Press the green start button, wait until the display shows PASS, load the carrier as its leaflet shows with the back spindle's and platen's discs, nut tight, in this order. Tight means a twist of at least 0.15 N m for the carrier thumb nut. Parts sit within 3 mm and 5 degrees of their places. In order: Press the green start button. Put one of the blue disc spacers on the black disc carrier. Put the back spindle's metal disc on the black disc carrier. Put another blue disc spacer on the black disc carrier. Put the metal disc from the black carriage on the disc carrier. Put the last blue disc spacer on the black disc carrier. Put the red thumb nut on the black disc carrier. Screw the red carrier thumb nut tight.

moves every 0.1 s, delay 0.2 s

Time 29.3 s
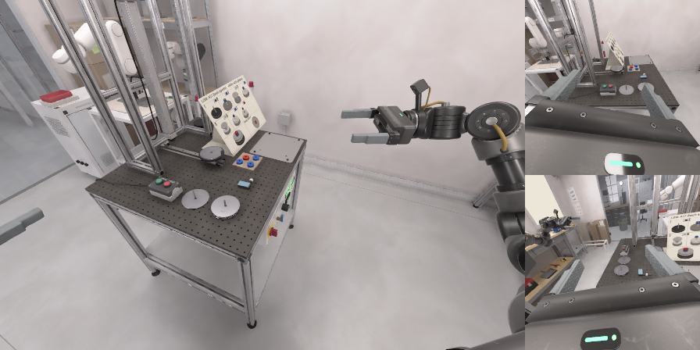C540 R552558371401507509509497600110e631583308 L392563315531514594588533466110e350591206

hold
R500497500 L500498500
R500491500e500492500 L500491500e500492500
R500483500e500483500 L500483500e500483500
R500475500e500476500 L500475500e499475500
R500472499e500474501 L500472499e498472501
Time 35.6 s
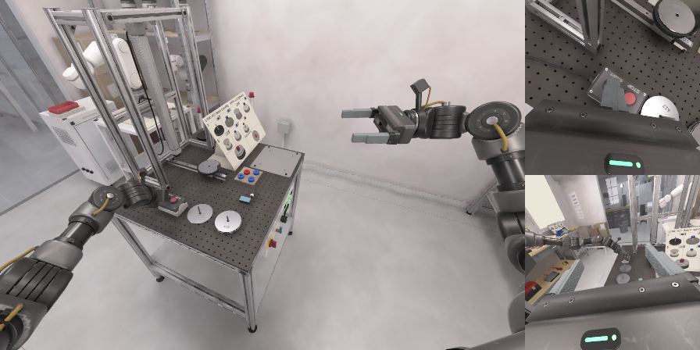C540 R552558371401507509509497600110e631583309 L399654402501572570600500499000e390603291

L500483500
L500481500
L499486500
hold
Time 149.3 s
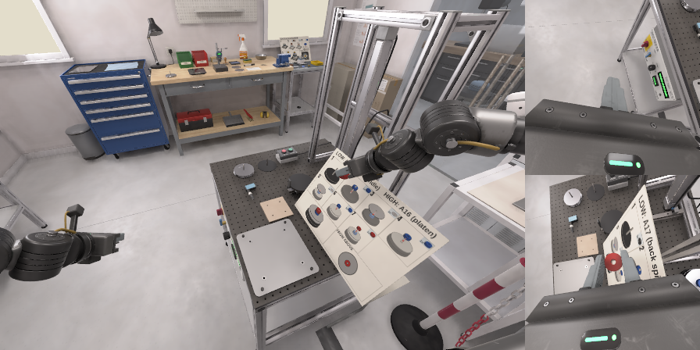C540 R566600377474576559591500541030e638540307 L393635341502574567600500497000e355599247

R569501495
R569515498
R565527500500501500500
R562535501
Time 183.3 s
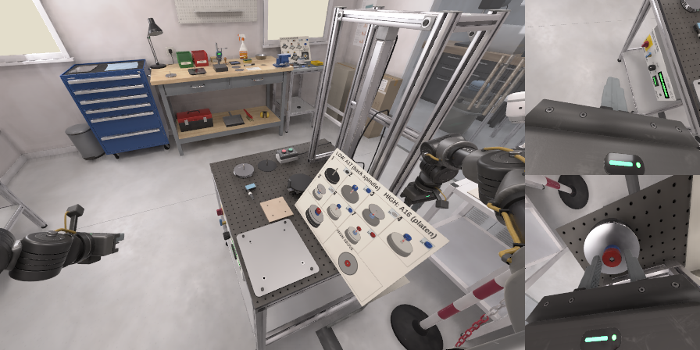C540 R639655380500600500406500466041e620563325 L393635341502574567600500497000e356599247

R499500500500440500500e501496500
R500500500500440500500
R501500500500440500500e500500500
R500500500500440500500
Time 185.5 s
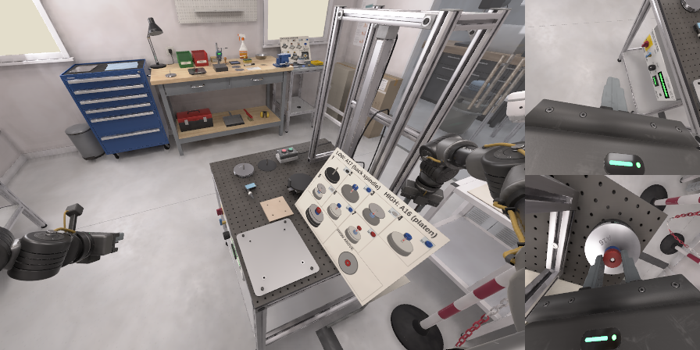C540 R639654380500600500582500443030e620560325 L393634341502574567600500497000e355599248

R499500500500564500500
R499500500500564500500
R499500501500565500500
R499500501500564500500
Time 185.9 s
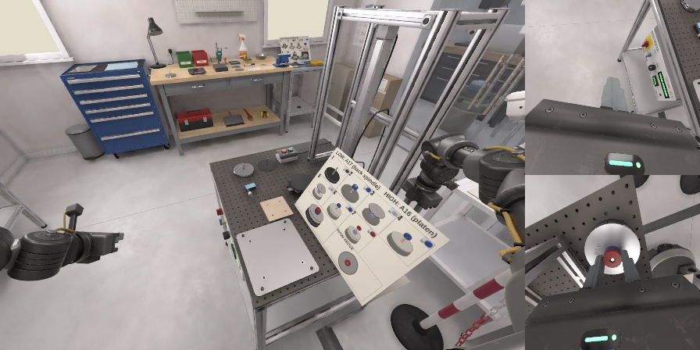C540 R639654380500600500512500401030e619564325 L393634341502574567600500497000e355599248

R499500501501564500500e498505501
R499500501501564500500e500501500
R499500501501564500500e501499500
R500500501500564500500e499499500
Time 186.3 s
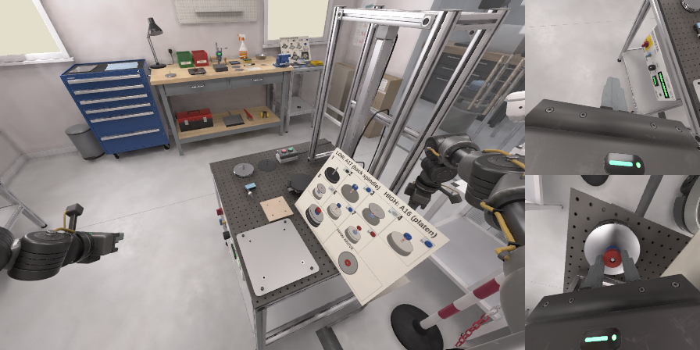C540 R639655380500600499432500426030e618567326 L393634341502574567600500497000e355599247

R500500501500564500500
R500500501500564500500e500500500
R500500501500564500500
R500500501500563500500e500498499
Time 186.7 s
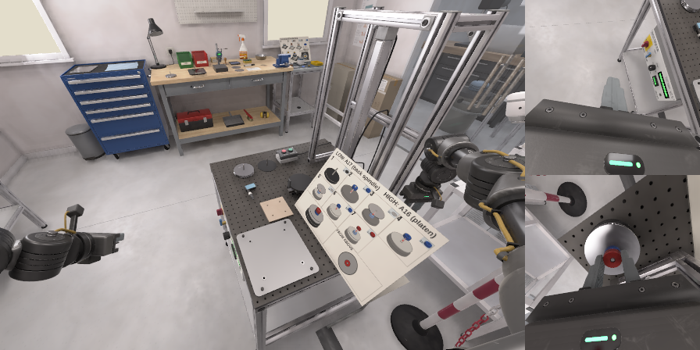C540 R639655380500600499400500504030e617567327 L393634341502574567600500497000e356599248

R500500501500563499500
R500500501500558499515
R500500501500539500511
R500500501500518500500
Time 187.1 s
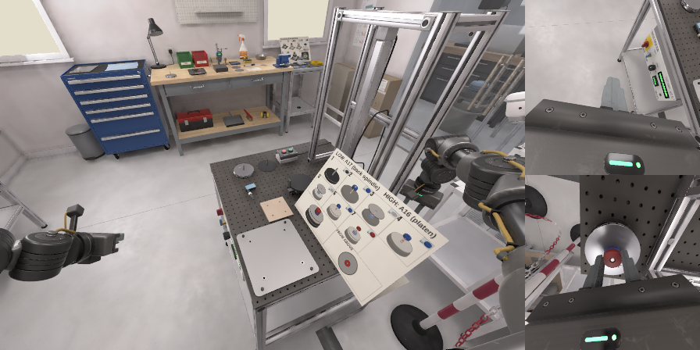C540 R639655380499600500438500578030e617568327 L393635341502574567600500497000e356599247

R501500499 L501500500
hold
hold
hold
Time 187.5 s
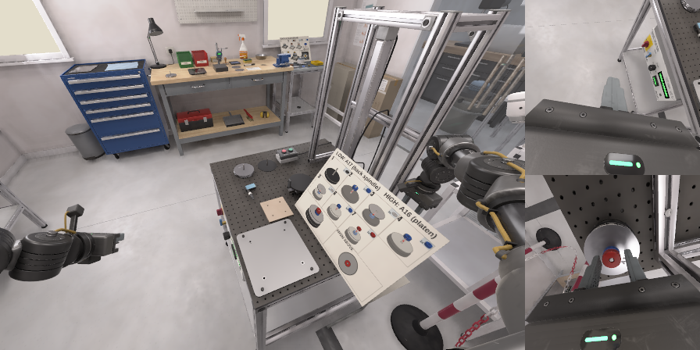C540 R639655380500600500469500595041e616569327 L393635341502574567600500497000e356599247

hold
hold
R500499500500478500500
R500499500500455500500
R500500500500442500500
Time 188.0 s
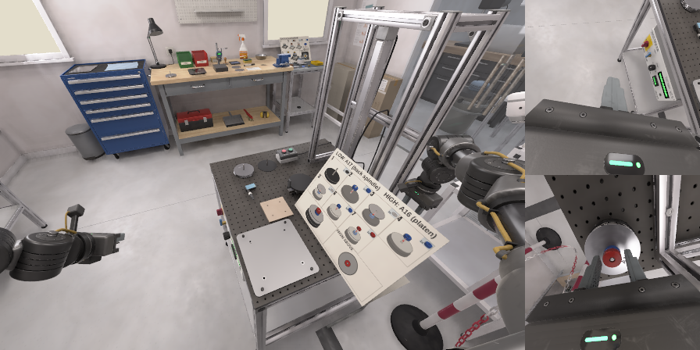C540 R639655380500600500469500595041e616569327 L394635341502574567600500497000e356599247

R500500499500440500500
R499500500500440500500e506490496 L499500500
R500500500500439500500
R499500500500440500500
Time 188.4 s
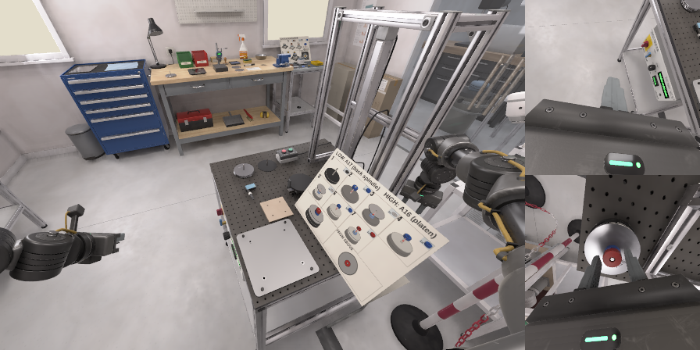C540 R639655380500600500416500555041e617567326 L394635341502574567600500497000e356599247

R500499500500440500500
R500500500500440500500
R501500500500440500500
R500500500500440500500
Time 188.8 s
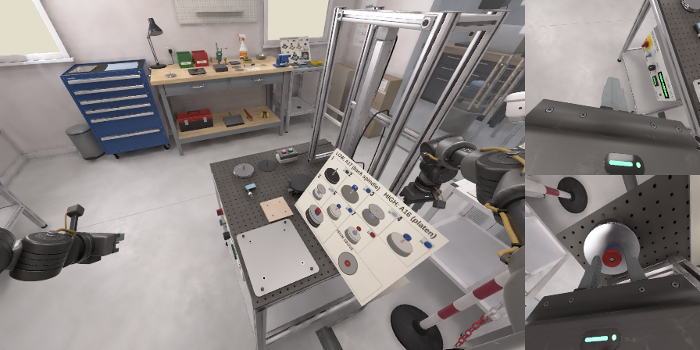C540 R639655380500600500403500476041e619564326 L393635341502574567600500497000e356599247

R500499500500439500500
R500500500500440500500e501499500
R500500500500440500500
R500500500500440500500e500502498
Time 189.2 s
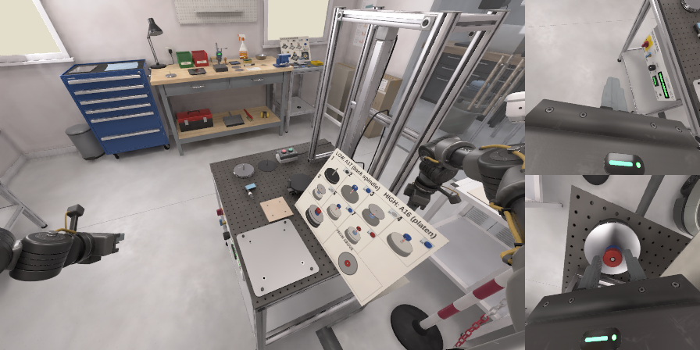C540 R639655380500600500451500413041e620560326 L393635341502574567600500497000e356599247

R500499500500439500500
R501500499500440500500e501502499
R500500500500441500500
R500500500500452500500e500502498
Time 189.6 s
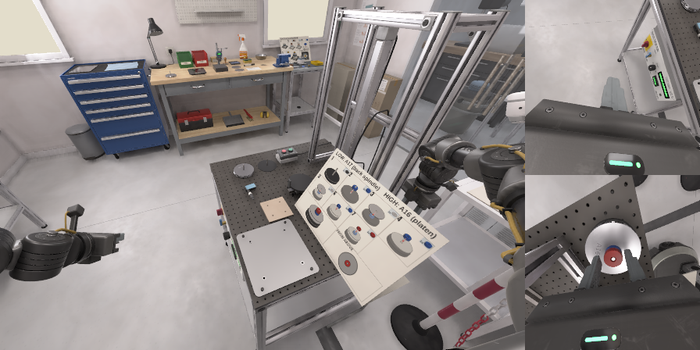C540 R639655380500600500529500404041e620561325 L393635341502574567600500497000e356599247

R499499501500464500460
R500500500500479500500
R500500500
R500500499500498500500
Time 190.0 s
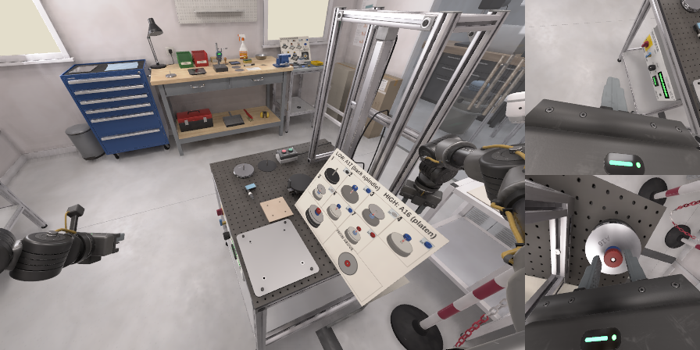C540 R639655380501600500582500443041e620561325 L393635341502574567600500497000e356599247

hold
hold
hold
hold
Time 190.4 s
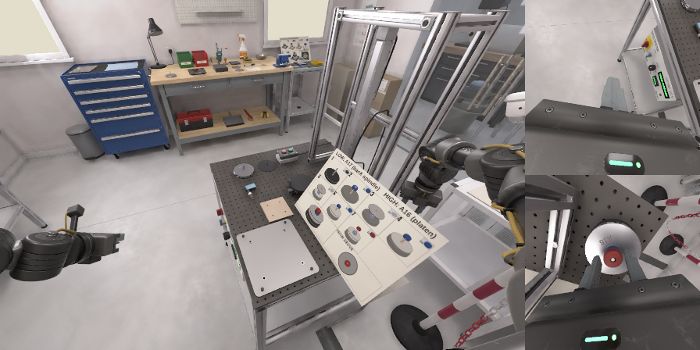C540 R639655380500600500587500450034e620560325 L393635341502574567600500497000e356599247

hold
hold
R500500501500524501500
R500500501500548501500
R500500501500563500500
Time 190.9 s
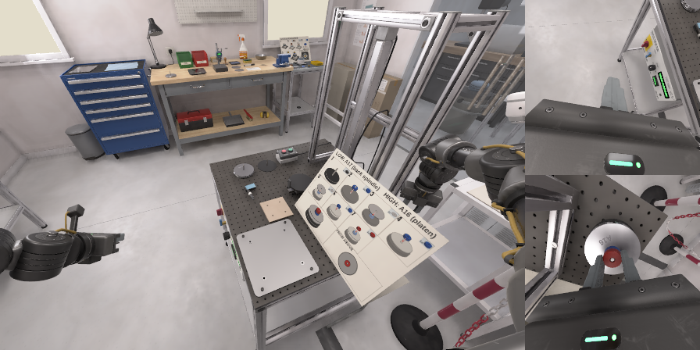C540 R639656380501600500586500448030e620560325 L393635341502574567600500497000e356600247

R500500501501565500500
R500500501501565500500
R500500501500565500500
R500500501500565500500
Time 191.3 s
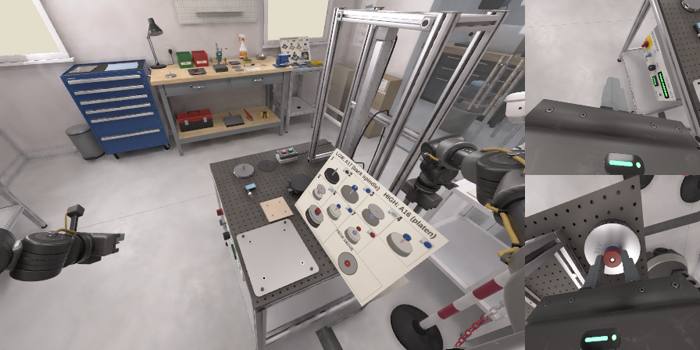C540 R639656380500600500521500402030e619564326 L393635341502574567600500497000e356600247

R500500501500566500500
R500500501500566500500e498503501
R500500501500565500500
R500500501500558500500e500499500
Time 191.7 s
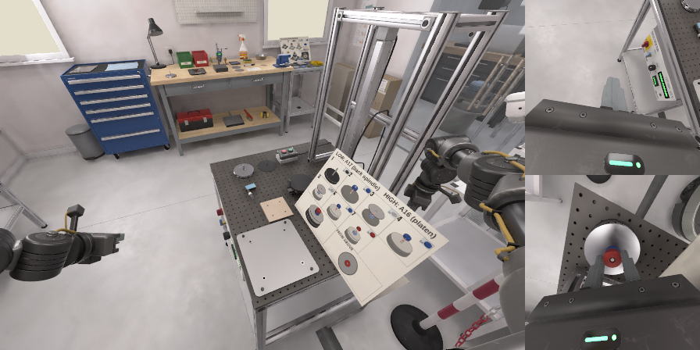C540 R639656380500600500439500421030e618568326 L393635341502574567600500497000e356599247

R500500501500551500500
R500500501500542500500e500498500
R500500501500535500500
R500500501500528500500
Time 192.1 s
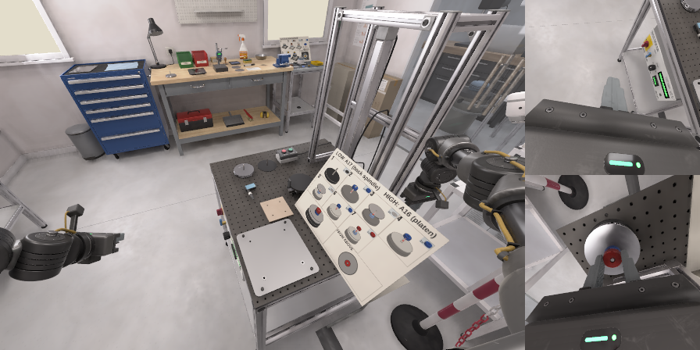C540 R639655380500600500401500484030e617568326 L393635341502574567600500497000e356599247

R500500501500523500500
R500500501500515500500
hold
hold
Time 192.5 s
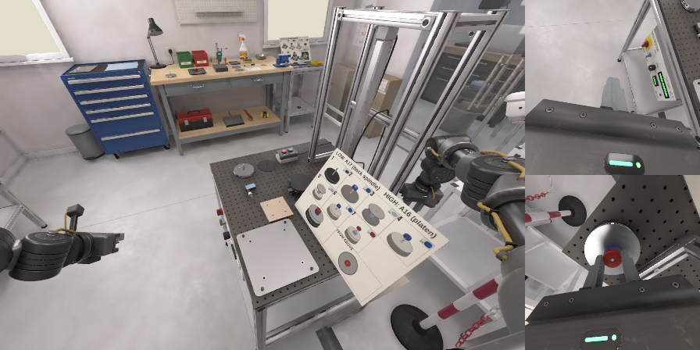C540 R639655380500600499402500520030e617568327 L393635341502574567600500497000e356599247

hold
R500500501501500500515
R500500501501500500511
hold
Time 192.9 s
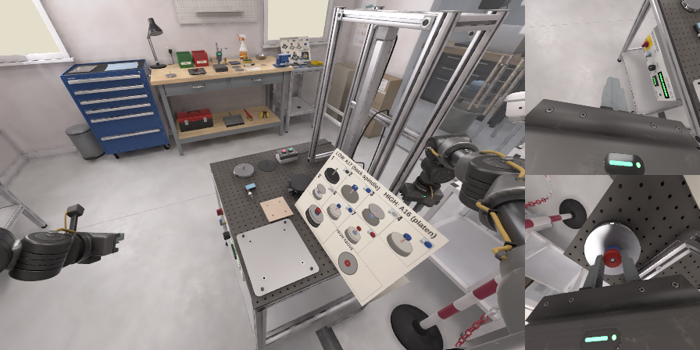C540 R639655380500600499403500523030e616568327 L393635341502574567600500497000e356599247

hold
hold
R501500499
hold
hold
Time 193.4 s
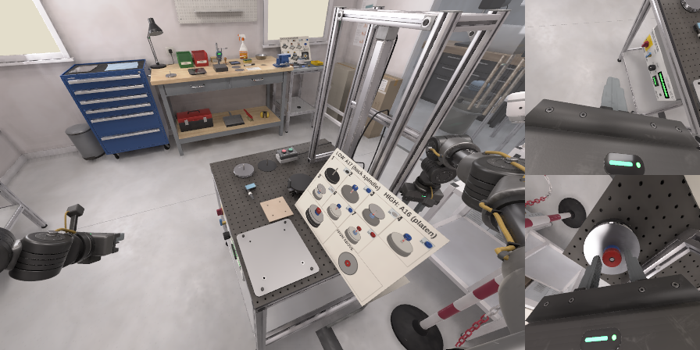C540 R639655380500600500403500523041e617568326 L393635341502574567600500497000e356599247

hold
R500487500500500500529e507488497
R500475499e514478492
R501464494504500500500
R503460489508500500500
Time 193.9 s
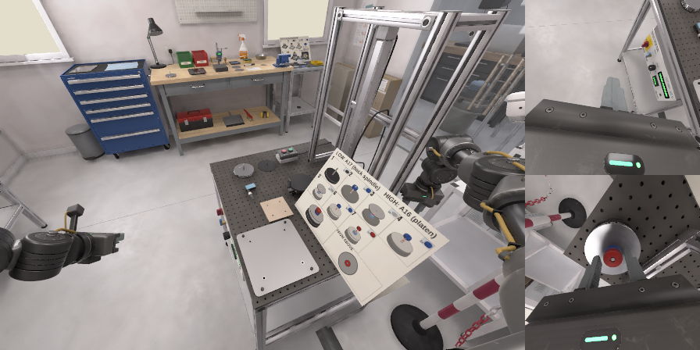C540 R639654380500600500403500523041e618567326 L393635341502574567600500497000e356599247

R507458485513500500500 L501499499
R508460481517500501500
R509465478519500501500
R508468478519500501500 L499500500
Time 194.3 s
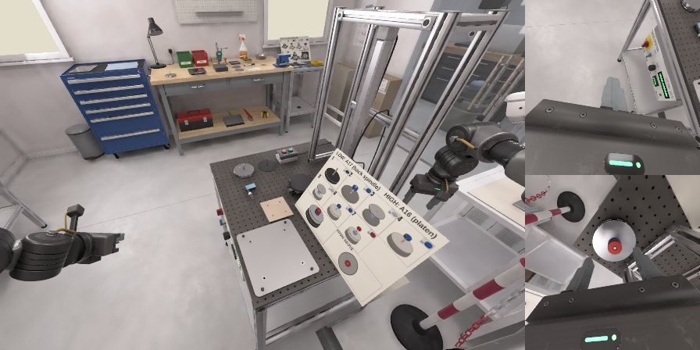C540 R640640377500600509403498522070e635558312 L393635341502574567600500497000e356599247

R507472480517500501500
R505476484514500501500
R504483488510500501500
R503489493507500501500
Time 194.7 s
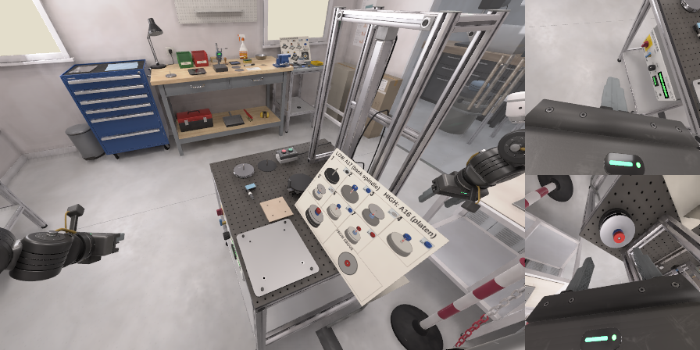C540 R643627368500594534403492522070e651555286 L393635341502574567600500497000e356599247

R502494496
R501498498
hold
L501500500
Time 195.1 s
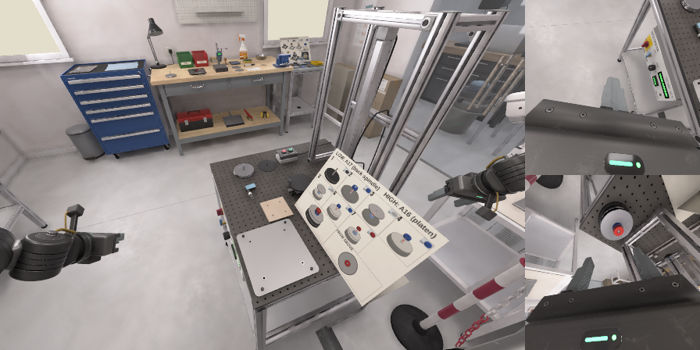C540 R645622365499590543403489521070e654554275 L393635341502574567600500497000e356599247

R500500500
hold
L499500500
hold
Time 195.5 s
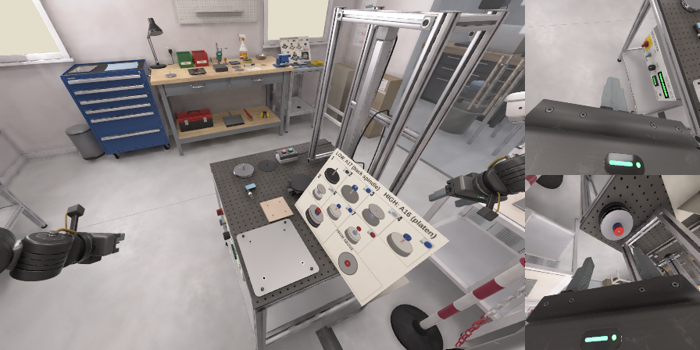C540 R645622365499590543403489521070e654554275 L393635341502574567600500497000e356599247

hold
hold
hold
hold
hold
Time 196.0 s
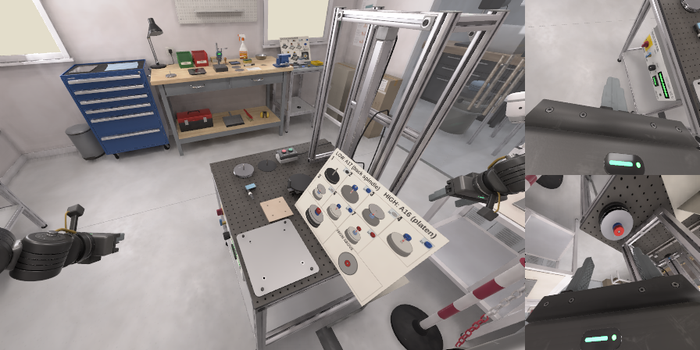C540 R645622365499590543403489521070e654554275 L393635341502574567600500497000e356599247

hold
hold
hold
hold
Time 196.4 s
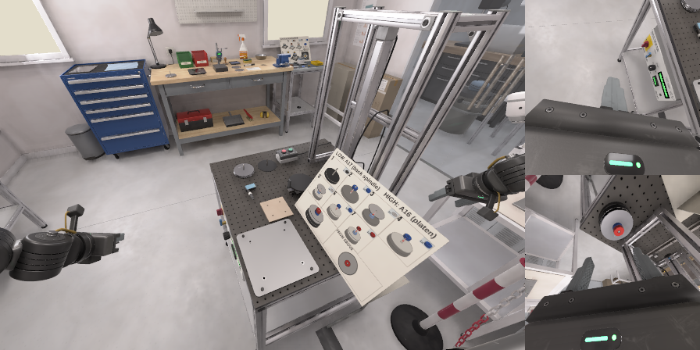C540 R645622365499590543403489521070e654554275 L393635341502574567600500497000e356599247

hold
hold
hold
hold
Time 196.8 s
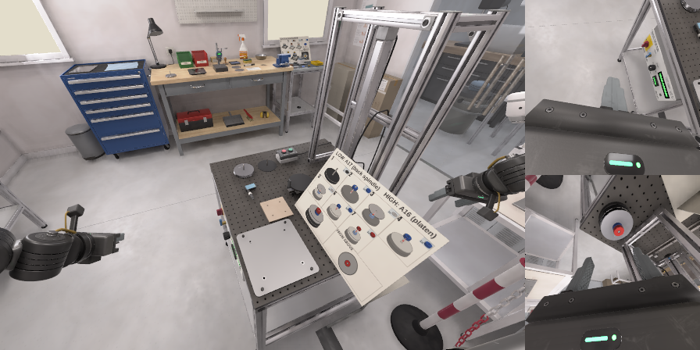C540 R645622365499590543403489521070e654554275 L393635341502574567600500497000e356599247

done
